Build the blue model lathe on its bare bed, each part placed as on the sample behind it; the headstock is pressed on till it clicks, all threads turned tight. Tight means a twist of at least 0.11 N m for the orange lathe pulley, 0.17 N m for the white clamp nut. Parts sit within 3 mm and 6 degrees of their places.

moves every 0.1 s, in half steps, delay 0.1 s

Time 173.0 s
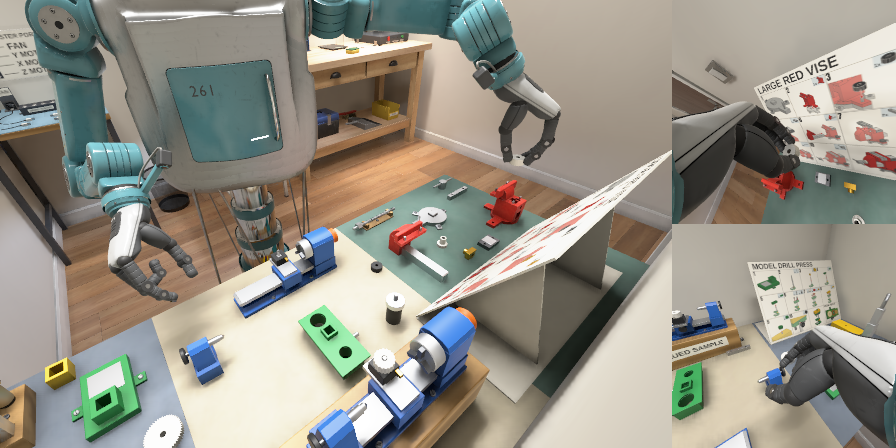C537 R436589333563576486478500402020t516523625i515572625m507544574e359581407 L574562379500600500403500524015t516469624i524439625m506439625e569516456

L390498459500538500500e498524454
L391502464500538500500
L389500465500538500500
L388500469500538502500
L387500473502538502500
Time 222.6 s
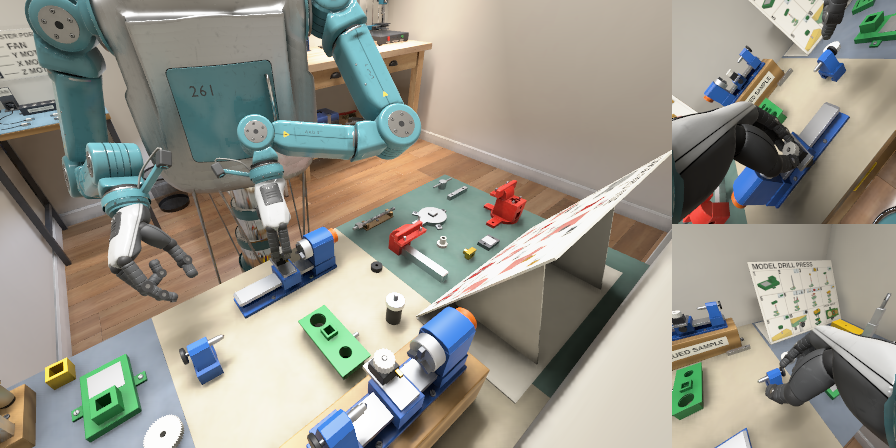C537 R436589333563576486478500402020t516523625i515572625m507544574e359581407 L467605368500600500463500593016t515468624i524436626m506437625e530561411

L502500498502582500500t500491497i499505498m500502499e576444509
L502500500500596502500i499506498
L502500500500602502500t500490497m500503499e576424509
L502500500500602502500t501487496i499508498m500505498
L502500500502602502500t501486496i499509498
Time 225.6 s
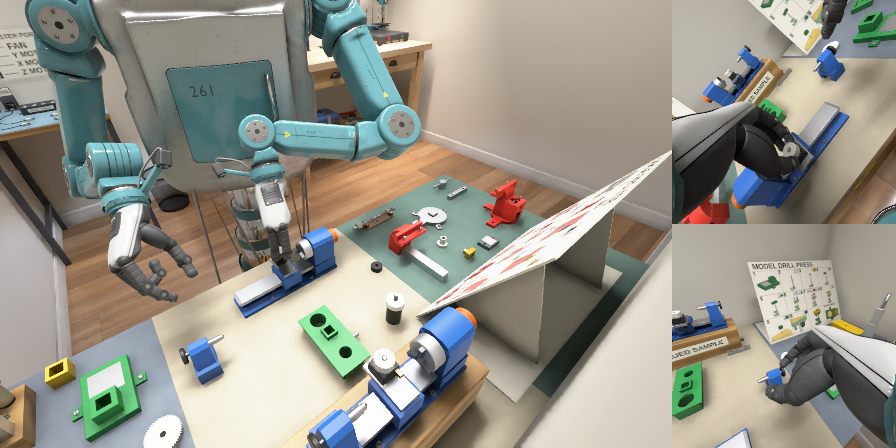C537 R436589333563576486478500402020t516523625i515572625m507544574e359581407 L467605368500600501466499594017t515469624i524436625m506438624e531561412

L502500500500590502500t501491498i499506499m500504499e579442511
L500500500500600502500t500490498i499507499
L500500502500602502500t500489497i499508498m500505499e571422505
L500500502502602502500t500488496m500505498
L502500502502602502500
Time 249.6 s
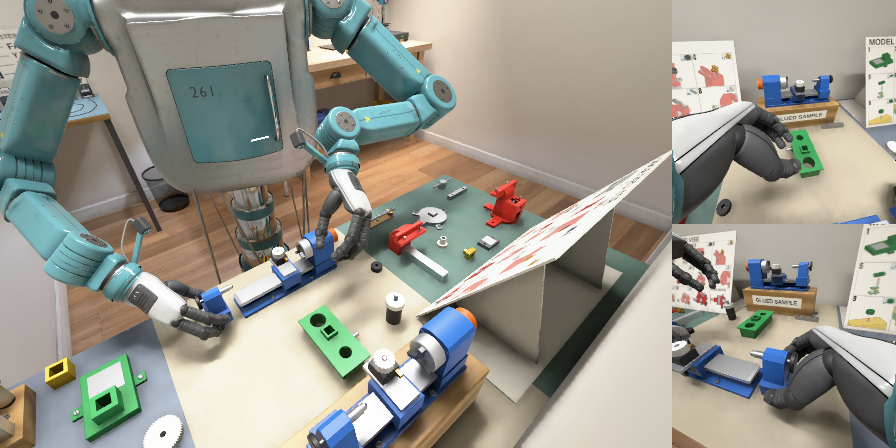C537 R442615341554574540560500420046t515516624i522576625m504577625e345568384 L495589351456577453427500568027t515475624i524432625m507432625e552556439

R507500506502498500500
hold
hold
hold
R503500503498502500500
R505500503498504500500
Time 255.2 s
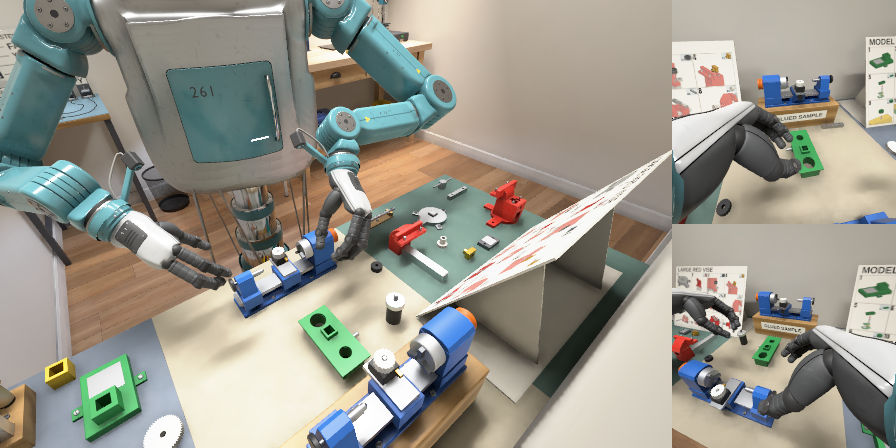C537 R445585344554574539559499419075t515502625i521592626m504592625e342564380 L495589351456577453427500568027t515475624i524432625m507432625e552556439

R498482498
R500494500500500500500
R500500500
hold
hold
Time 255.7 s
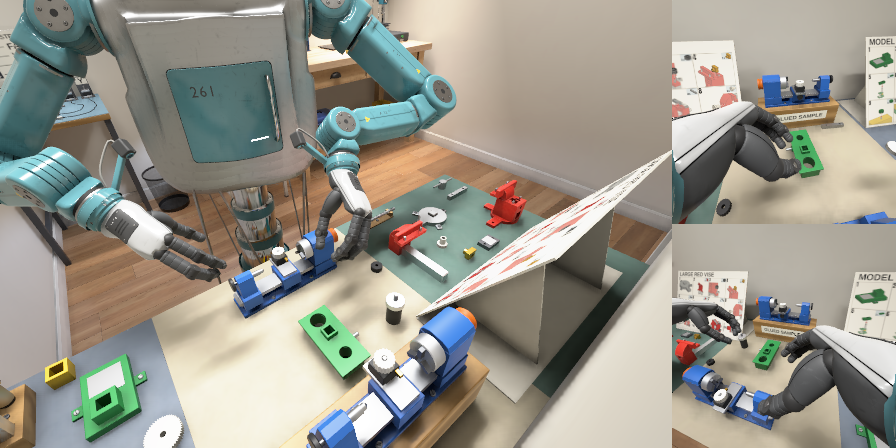C537 R445583344554574539559499419075t515502625i521592626m504592625e342563379 L495589351456577453427500568027t515475624i524432625m507432625e552556439

hold
hold
hold
hold
hold
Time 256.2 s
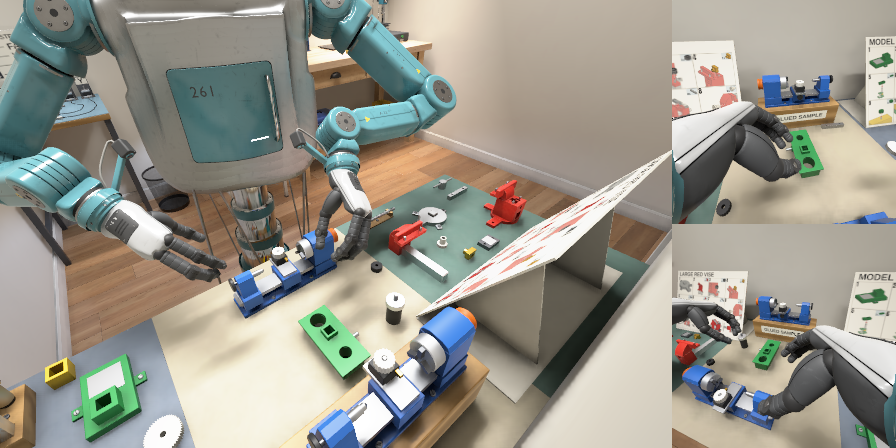C537 R445583344554574539559499419075t515502625i521592626m504592625e342563379 L495589351456577453427500568027t515475624i524432625m507432625e552556439

done
